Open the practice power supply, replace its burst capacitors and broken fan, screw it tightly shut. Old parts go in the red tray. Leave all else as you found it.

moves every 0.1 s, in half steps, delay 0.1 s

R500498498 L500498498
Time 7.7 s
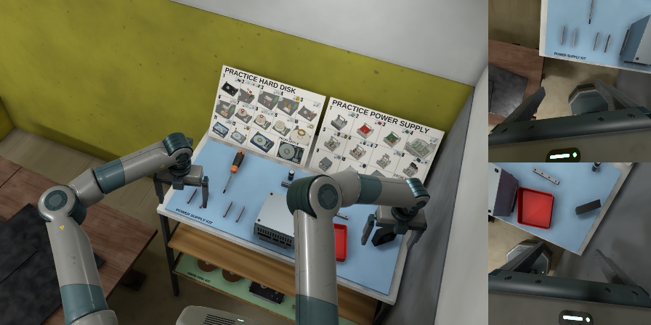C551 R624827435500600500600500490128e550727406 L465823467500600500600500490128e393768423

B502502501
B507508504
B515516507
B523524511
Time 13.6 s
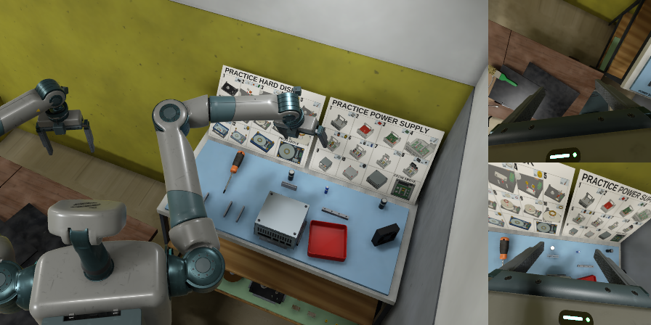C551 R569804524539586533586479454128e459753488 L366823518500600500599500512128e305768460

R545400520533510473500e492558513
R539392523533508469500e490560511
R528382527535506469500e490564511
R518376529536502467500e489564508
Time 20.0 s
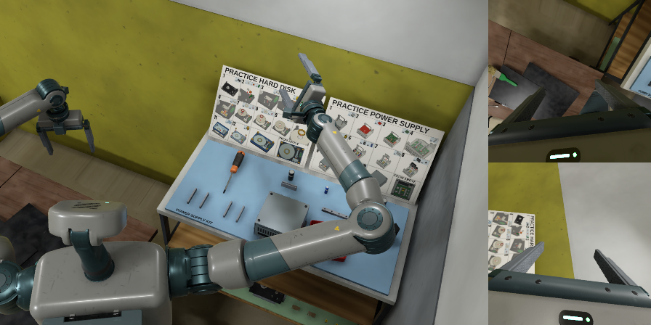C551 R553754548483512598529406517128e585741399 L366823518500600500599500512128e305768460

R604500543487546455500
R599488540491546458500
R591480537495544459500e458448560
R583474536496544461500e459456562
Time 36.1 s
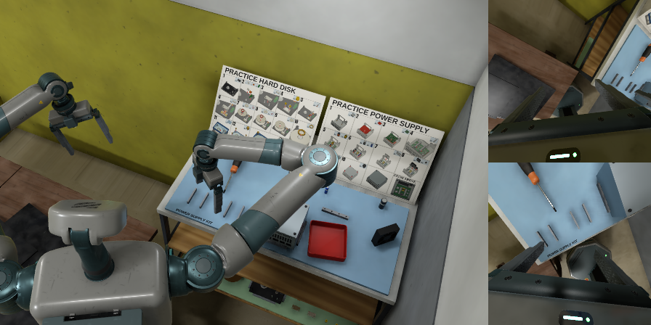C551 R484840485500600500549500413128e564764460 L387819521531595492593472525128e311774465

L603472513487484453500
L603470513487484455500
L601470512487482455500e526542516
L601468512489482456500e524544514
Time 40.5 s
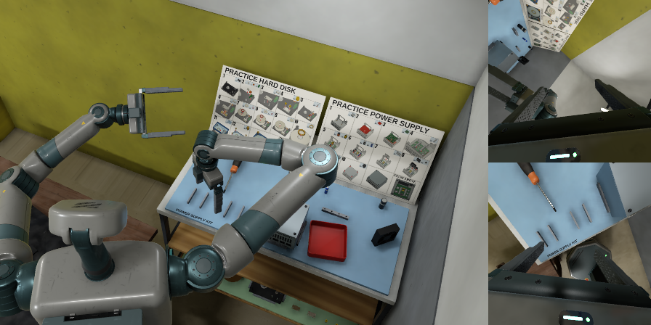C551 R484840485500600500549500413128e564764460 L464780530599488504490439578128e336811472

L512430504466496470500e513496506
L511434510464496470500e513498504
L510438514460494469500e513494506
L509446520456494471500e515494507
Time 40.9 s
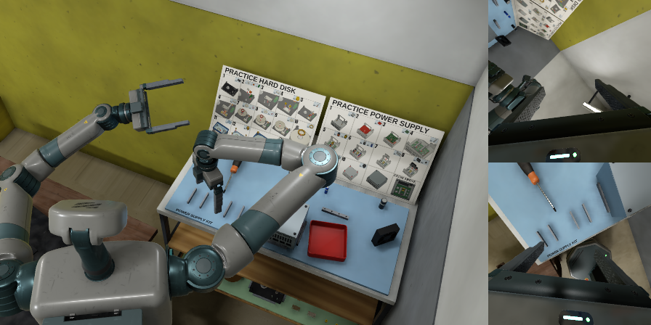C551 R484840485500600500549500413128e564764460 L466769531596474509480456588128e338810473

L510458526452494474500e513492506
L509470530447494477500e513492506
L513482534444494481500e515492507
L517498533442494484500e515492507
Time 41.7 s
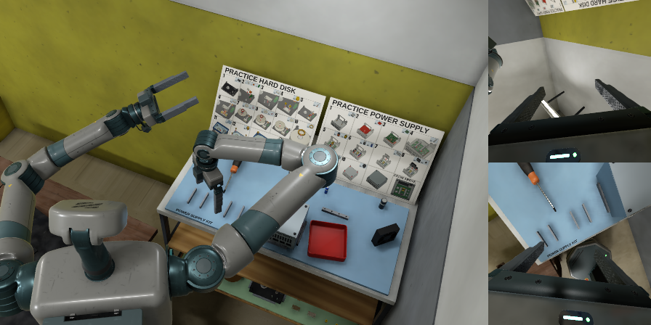C551 R484840485500600500549500413128e564764460 L471765540588468534470517594128e341807475

L542590517427494514500
L544608515427492527500e524456516
L540620513428488541500e527438519
L531630507435486552500e535420522
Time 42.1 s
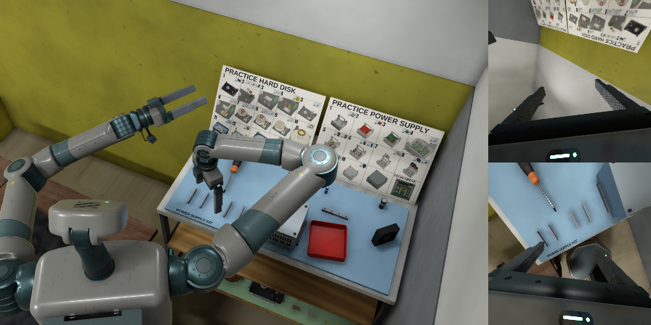C551 R484840485500600500549500413128e564764460 L478779544589491546464548580128e344803477

L514630498440484559500e535412520
L496628487447484564500e536404518
L478620476449484567500e536406514
L459612463452486569500e539410512
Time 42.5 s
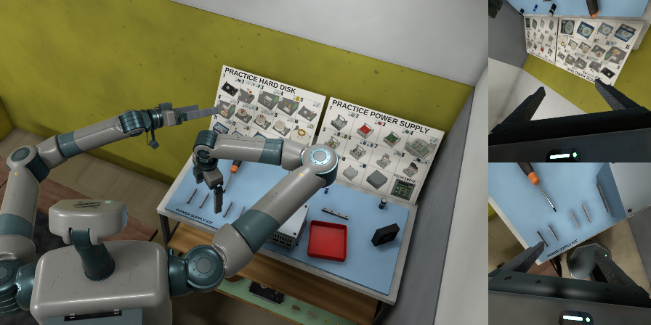C551 R484840485500600500549500413128e564764460 L481799545581533549442556558128e349790479

Re498498502 L445602451454488570500e541412509
L433590440457490568500e538418504
L422576433459490568500e538418500
L413560425459492566500e539422498
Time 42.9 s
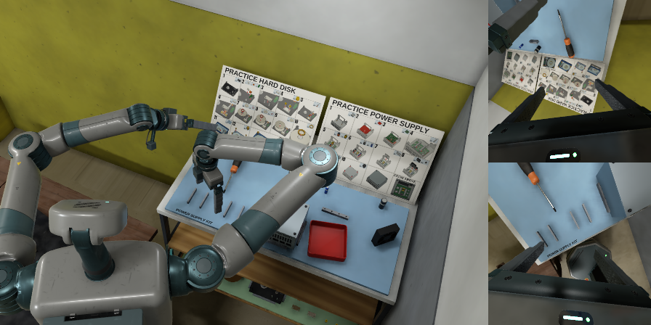C551 R484840485500600500549500413128e564764460 L473816538559570541420543541128e355776480

L407546422461494565500
L408536420466498561500
L412532419468504558500
L420532420471512552500e534488502
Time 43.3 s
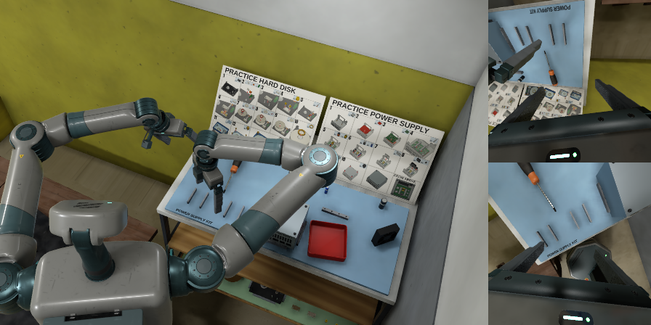C551 R484840485500600500549500413128e564764460 L459824526530592527408520532128e359766480

L433538424475522544500e530516505
L448544431478532537500e525546508
L461548441479536527500e523562510
L474548451483536519500e515566507
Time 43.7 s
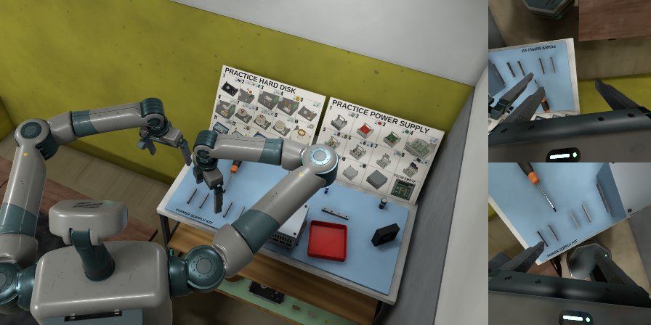C551 R484840485500600500549500413128e564763460 L449830515509599512409503541128e363770480

L482542461486532514500e515566507
Re500508502 L487538466488528510500e514562502
L490528472491524507500e510556504
L492526476493520505500e510544502
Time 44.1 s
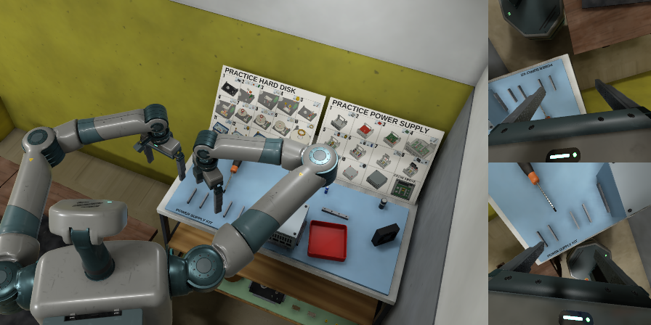C551 R484840486500600500549500413128e564764460 L446837509502600503418500557128e364779481

L493518483495516503500e508532501
Re500508502 L494512487e506524501
L495506491498506502500
hold
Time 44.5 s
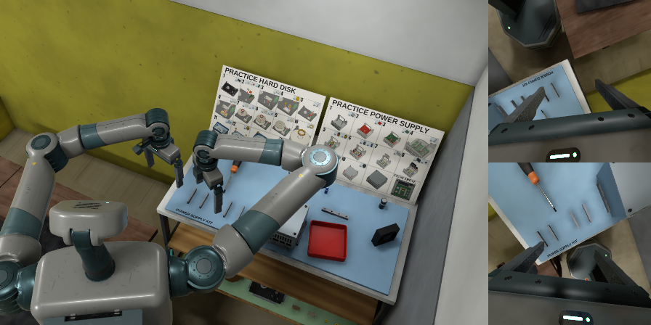C551 R484840485500600500549500413128e564765460 L445840507500600500422500563128e365784481

hold
hold
hold
B500500499
B503500493
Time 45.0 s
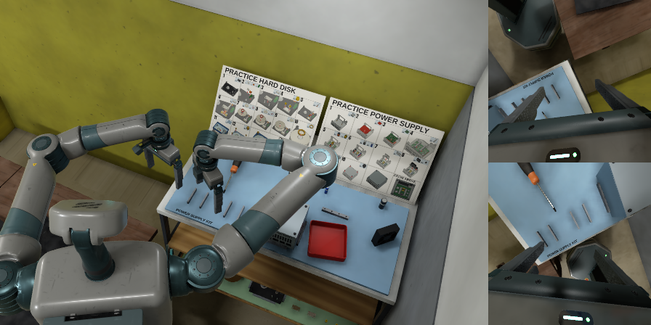C551 R484840485500600500549500413128e564765460 L445841506500600499423500564128e365784481

B507499481
B511498467
B515497454
B519497443
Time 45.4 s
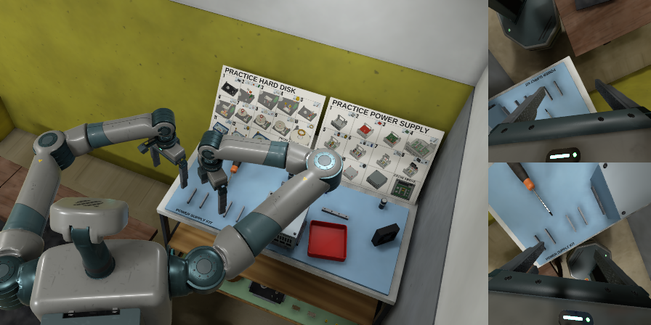C551 R492840485500600500543500410128e572765452 L454841508500600500427500569128e375784490

B523496434
B525495428
B526495423
B526495421
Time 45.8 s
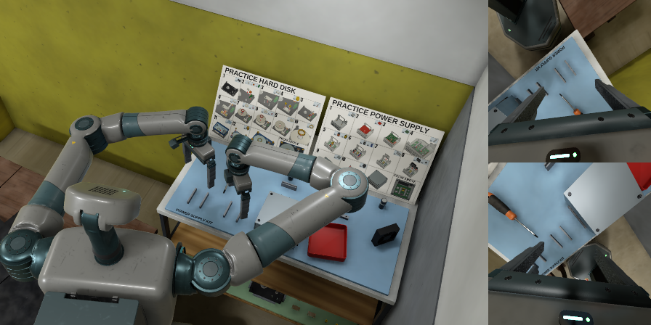C551 R515840480500600500525500403128e588765431 L483841510500600500442500581128e403784509

B526495420
B526495423
B524495428
B522496436
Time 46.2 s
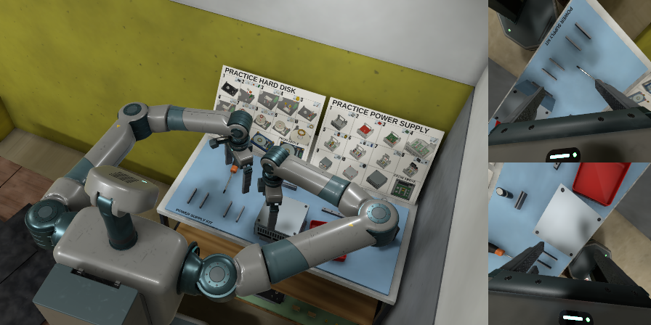C551 R541840468500600500502500400128e601765405 L516841505499600500462500592128e437784522

B518496445
B514497456
B510498469
B506500483
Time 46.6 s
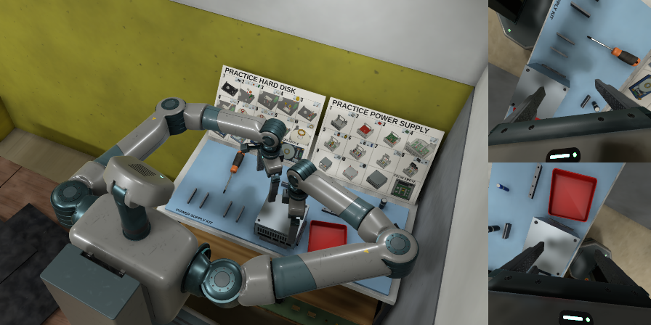C551 R556841458500600500487500401128e605765388 L537841498499600500476500597128e458784525

hold
hold
hold
hold
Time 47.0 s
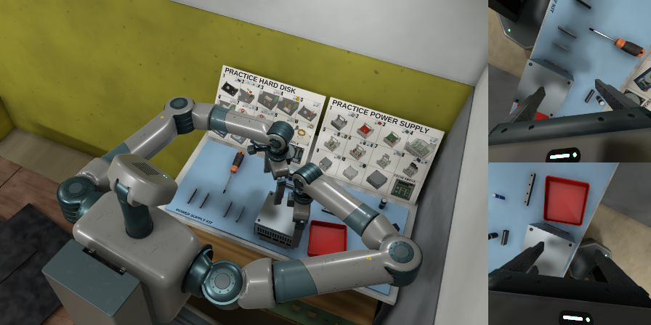C551 R557840457500600500486500401128e605765388 L539840497499600500478500598128e460784526

hold
hold
hold
hold
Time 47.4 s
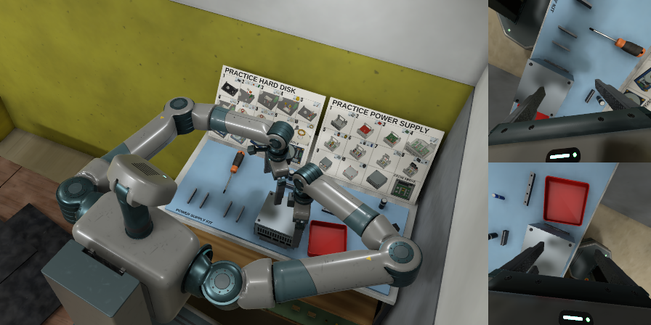C551 R557840457500600500485500401128e605765387 L539841497499600500478500598128e460784526

R498502500500502500477 L498502500500498500477
R498506498500504500460 L498506498500498500460
R498510498500504500469 L498510498500496500460
R498510498500506500472 L498510498500496498462
